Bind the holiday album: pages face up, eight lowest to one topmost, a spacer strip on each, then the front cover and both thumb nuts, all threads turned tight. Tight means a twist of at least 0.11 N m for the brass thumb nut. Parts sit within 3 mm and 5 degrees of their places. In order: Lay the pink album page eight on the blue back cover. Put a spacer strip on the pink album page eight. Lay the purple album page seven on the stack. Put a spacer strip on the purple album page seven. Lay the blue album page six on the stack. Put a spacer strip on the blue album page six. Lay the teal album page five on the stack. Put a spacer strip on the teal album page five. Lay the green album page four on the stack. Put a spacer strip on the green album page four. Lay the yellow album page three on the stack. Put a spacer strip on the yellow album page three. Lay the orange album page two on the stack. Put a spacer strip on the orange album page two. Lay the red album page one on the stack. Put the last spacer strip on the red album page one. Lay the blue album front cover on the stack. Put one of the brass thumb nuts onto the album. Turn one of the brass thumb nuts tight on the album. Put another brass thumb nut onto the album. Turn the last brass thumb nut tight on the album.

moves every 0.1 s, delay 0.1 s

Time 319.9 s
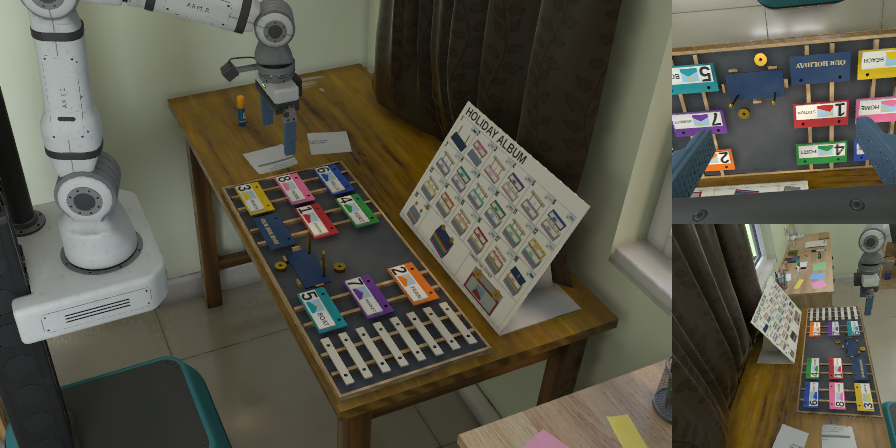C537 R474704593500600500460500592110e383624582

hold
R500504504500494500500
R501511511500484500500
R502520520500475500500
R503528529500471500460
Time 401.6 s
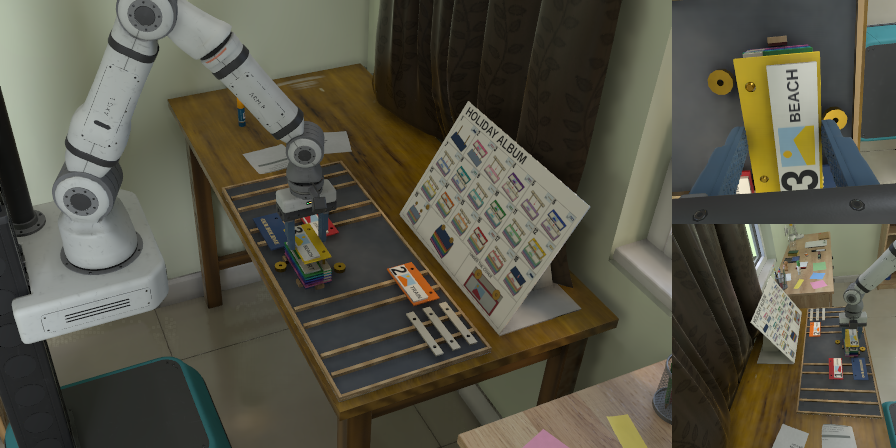C537 R487761581500600500408500461057e424634581

R500514500
R500511500
R500506500500500500510
R499502500500500500508
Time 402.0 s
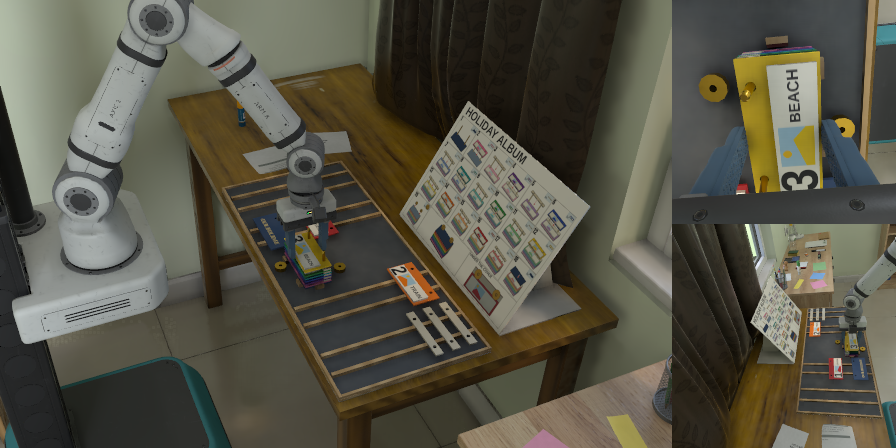C537 R487766581500600500408500461057e428636581

hold
R500500500
hold
hold
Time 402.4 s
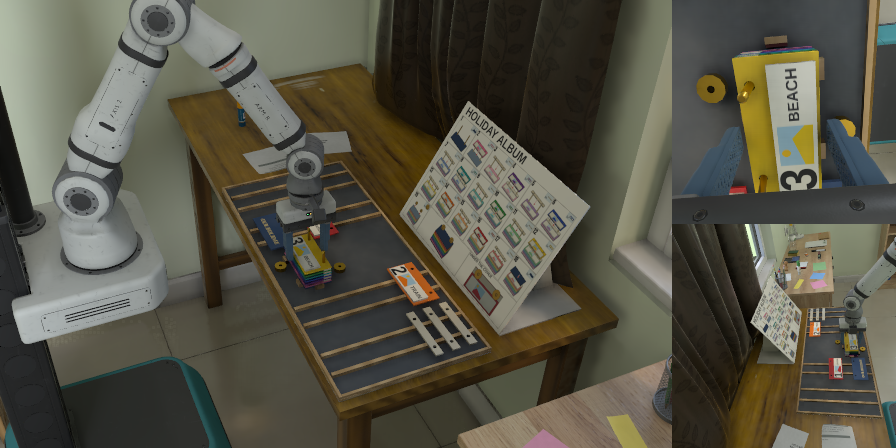C537 R487767581500600500408500461065e428636581

R500493500
R501485499500500500460
R508475493500500500460
R517470485500500500466
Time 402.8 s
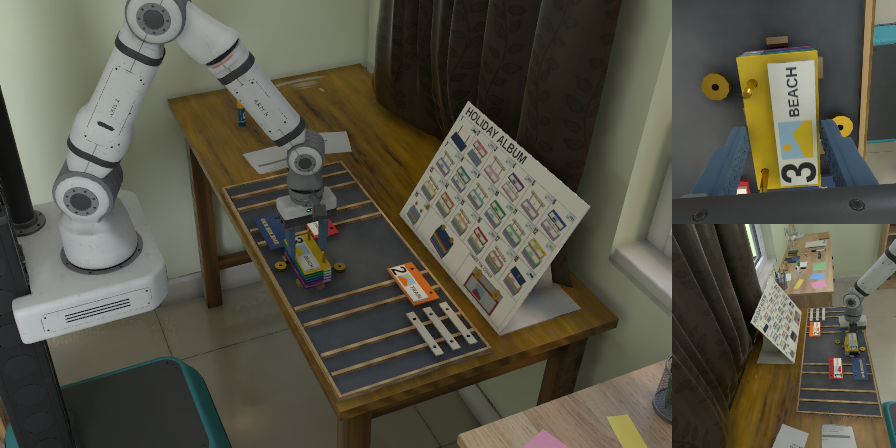C537 R488761581500600500408500461047e425634581

R529476475
R538488468
R542500464
R543507464
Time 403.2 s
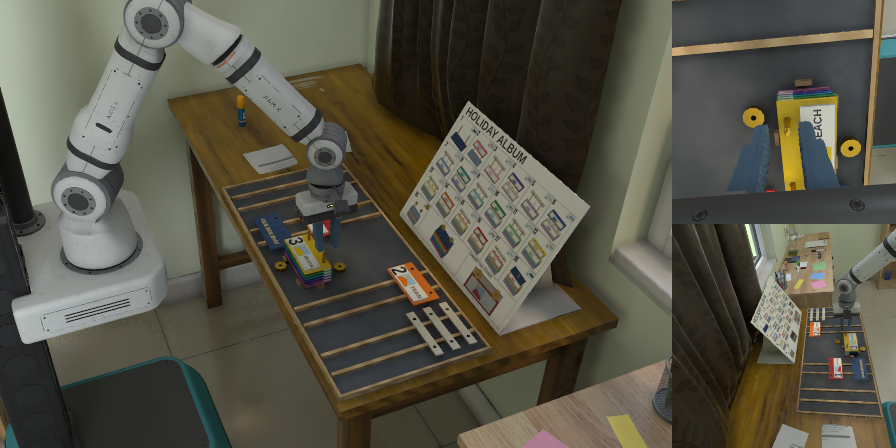C537 R501755569500600500408500461022e430637576

R542509464
R543510464
R542510464
R542510464
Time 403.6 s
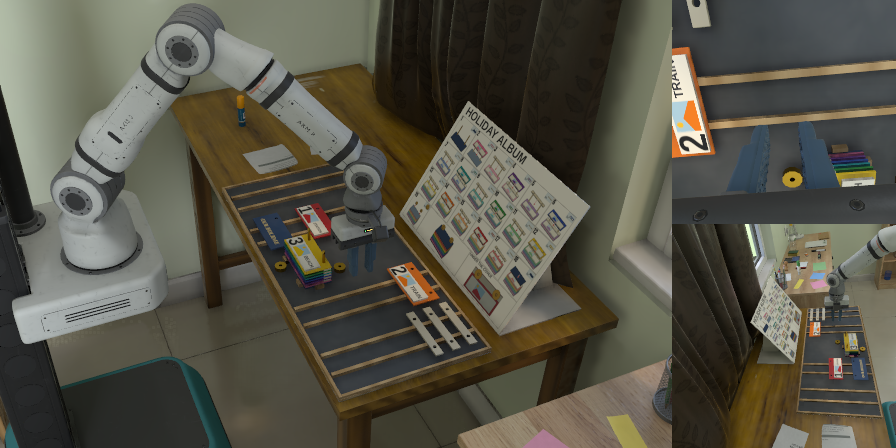C537 R518759554500600500408500461022e443647569

R542511464
R542511464
R542511465
R539511467
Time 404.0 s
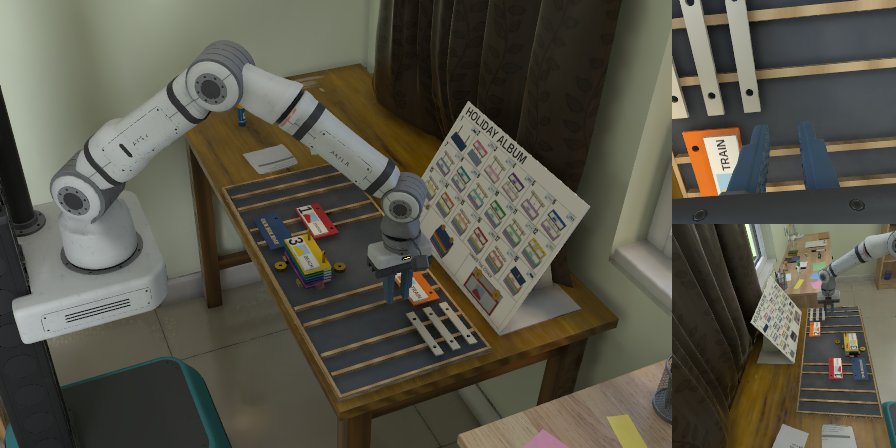C537 R534763539500600500408500461022e455660561

R530513474
R520513483
R510508492
hold
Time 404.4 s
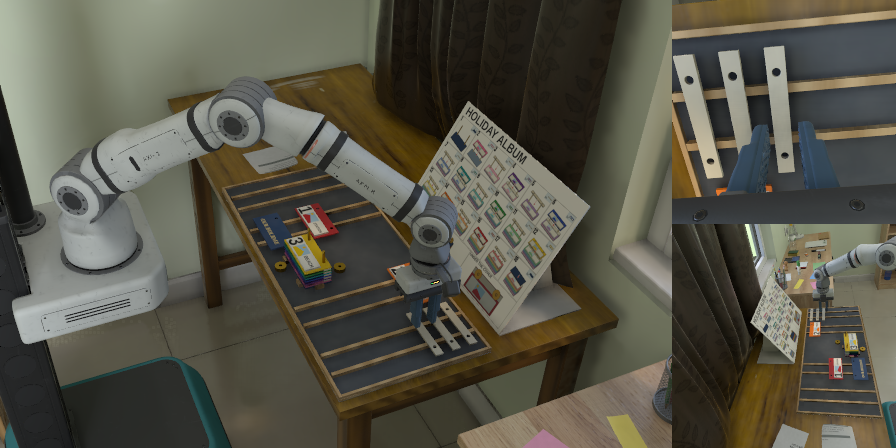C537 R543768531500600500408500461022e462671556

hold
hold
hold
R500508500
R500515500
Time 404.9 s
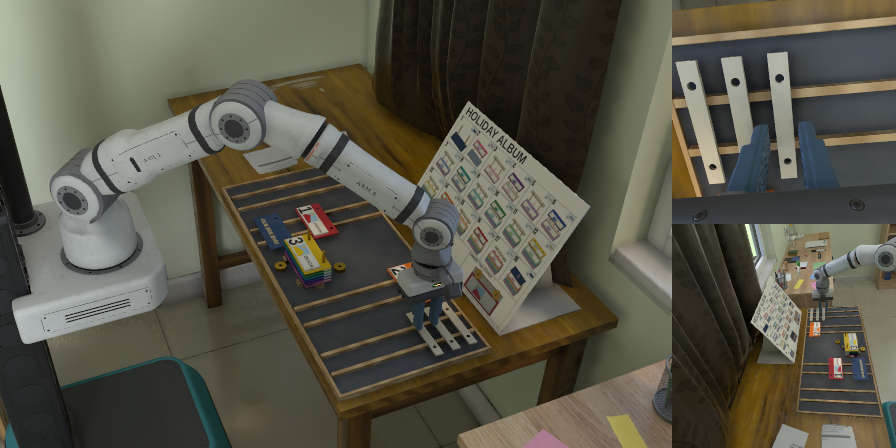C537 R543768531500600500408500461022e462671556

R500517500
R500511500
hold
hold
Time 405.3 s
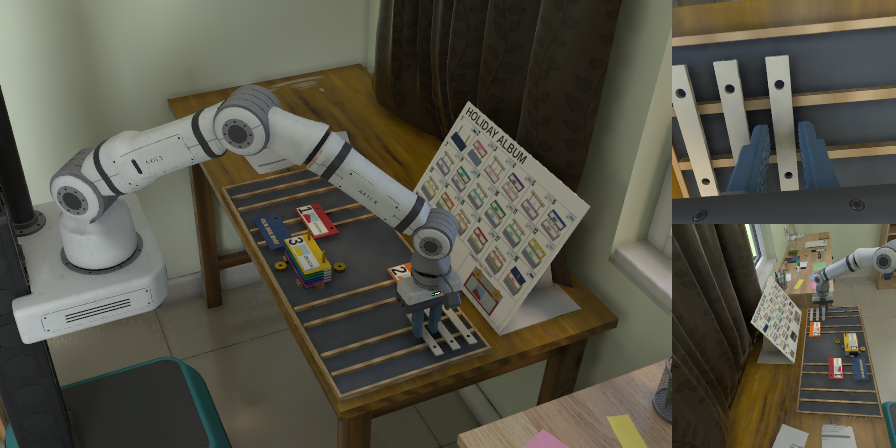C537 R544774531500600500408500461022e464674556

hold
R499500500500500500478
hold
hold
R500499500
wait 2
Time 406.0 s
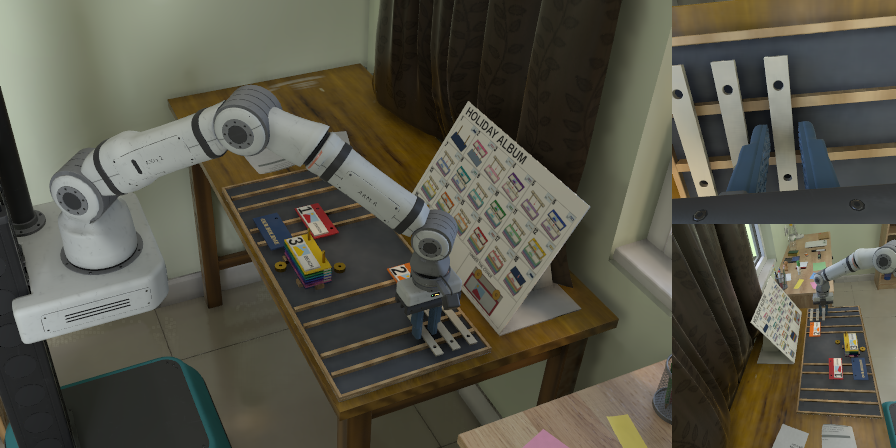C537 R543774531500600500408500461018e463674556

hold
hold
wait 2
R500493500
R498486502
